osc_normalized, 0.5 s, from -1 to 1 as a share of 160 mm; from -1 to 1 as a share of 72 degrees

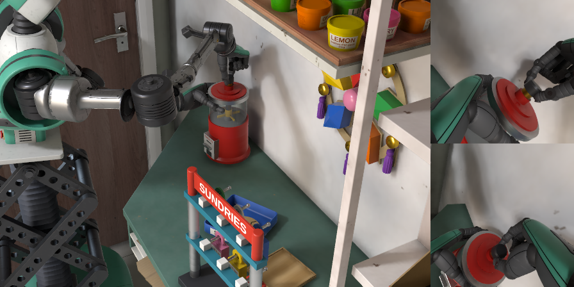R 571 -44 267, 2 0 -100, 66 75 1, 10, tips 14 30 124, 16 67 125, 7 44 70, -10 40 62, -21 40 56. L 566 -38 192, 84 -52 -15, -52 -85 0, 96, tips 14 14 122, 21 -111 120, 4 -110 125, -13 -109 121, -29 -103 102. Base. Camera 72 -1568 1147, 24 79 -57, 96 -29 0

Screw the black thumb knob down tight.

[-0.001, 0.005, -0.007, 0.011, 0.008, -0.770, 1.00, 0.003, -0.031, 0.017, -0.004, 0.026, 0.025, 0.000, 0.001, -0.030, 0.001, 0.005, -0.018, -0.005, 0.007, -0.025, 0.000, 0.000, 0.000, 0.000, 0.000, 0.000, -0.97, 0.008, 0.002, -0.003, -0.009, -0.003, -0.006, -0.001, 0.000, -0.006, 0.000, 0.000, 0.000, -0.007, 0.002, 0.004, 0.000, 0.000, 0.000]
